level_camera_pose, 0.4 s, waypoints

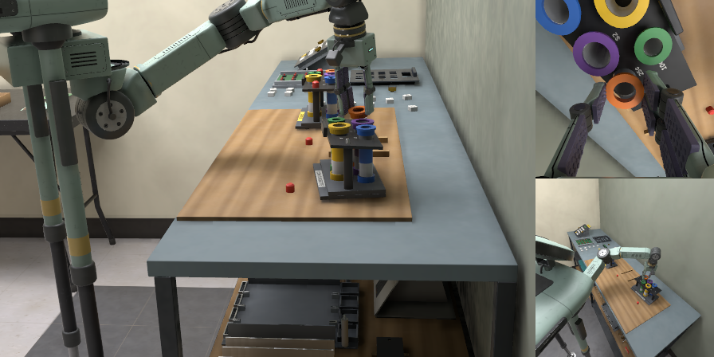R 172 336 1500, 11 98 15, -82 0 58, 39. Base. Camera 502, -1 31 95, 100 5 0
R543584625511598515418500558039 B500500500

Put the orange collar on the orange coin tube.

R543585626510598515418500558030
